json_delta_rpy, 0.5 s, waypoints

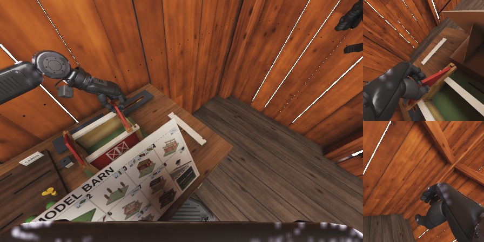R 408 -370 1291, 49 9 -86, 85 15 50, 40, tips 15 20 124, 21 74 125, 4 74 125, -12 75 122, -27 77 109. L 434 256 1018, -7 6 -100, -46 88 8, 2, tips 17 -41 124, 22 -59 124, 3 -56 121, -10 -40 66, -22 -39 60. Base. Head 0 52. Camera 71 0 1423, 60 0 -80, 0 -100 0

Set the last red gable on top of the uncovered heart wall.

{"right": {"position": {"x": 0.3, "y": -0.1, "z": -0.2}, "thumb": {"thumb_x": 0.0, "thumb_y": 0.1, "thumb_z": 0.0}, "index": {"index_x": 0.0, "index_y": -0.6, "index_z": 0.2}, "middle": {"middle_x": 0.0, "middle_y": 0.2, "middle_z": 0.1}, "ring": {"ring_x": 0.0, "ring_y": -0.3, "ring_z": 0.0}, "little": {"little_x": 0.1, "little_y": -0.1, "little_z": 0.0}}, "left": {"position": {"x": 24.1, "y": -6.6, "z": -23.6}, "rotation": {"roll": 0.5, "pitch": 0.2, "yaw": 13.1}, "grip": 0.00, "thumb": {"thumb_x": 1.3, "thumb_y": -16.0, "thumb_z": -6.0}, "index": {"index_x": -1.1, "index_y": 7.9, "index_z": -2.8}, "middle": {"middle_x": 0.6, "middle_y": 6.5, "middle_z": -2.6}, "ring": {"ring_x": -0.1, "ring_y": -0.1, "ring_z": -0.5}, "little": {"little_x": 0.6, "little_y": -0.1, "little_z": -0.8}}, "base": {"forward": -0.1, "left": 0.0, "turn_left": 0.0}}
